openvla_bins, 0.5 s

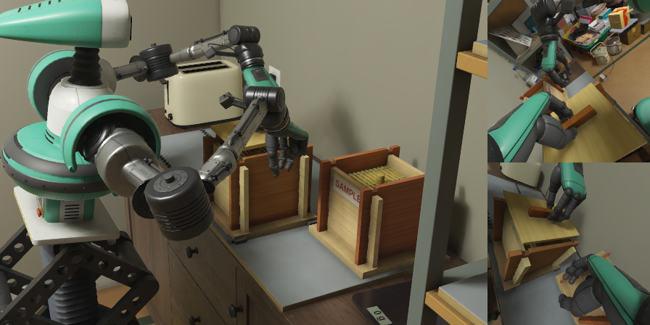R 82 12 1471, 0 91 41, 50 -36 79, 27, tips 15 26 124, 24 68 125, 6 67 125, -10 40 66, -22 39 59. L 33 -94 1624, 0 91 41, -43 -37 82, 9, tips 15 -35 124, 23 -59 126, 5 -59 125, -10 -40 63, -21 -39 56. Base. Camera 842, 0 -91 -41

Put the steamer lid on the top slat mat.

128 128 128 128 128 128 70 128 128 128 128 128 128 128 128 128 128 128 128 128 128 128 127 133 130 122 133 128 0 128 128 128 128 128 128 128 128 128 128 128 128 128 128 128 128 128 128
